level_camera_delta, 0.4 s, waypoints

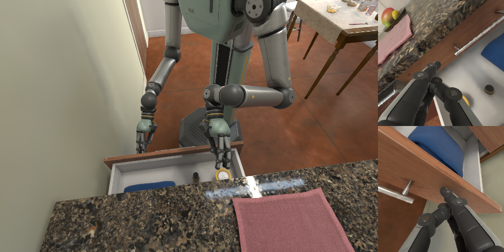R -241 736 436, -11 61 -78, -73 -59 -35, 0, tips 0 21 138, 23 7 155, 0 32 158, -23 9 155. L 80 562 281, 4 54 -84, -77 55 32, 0, tips 0 -25 137, 23 -9 155, 0 -33 156, -23 -9 155. Camera 809, -3 79 61, 100 4 0

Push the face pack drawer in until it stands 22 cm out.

R507500452498500500500t500509493i500506501m500486498r500500500 L500501500500500500500t500493494i500500500m500511499r500500500
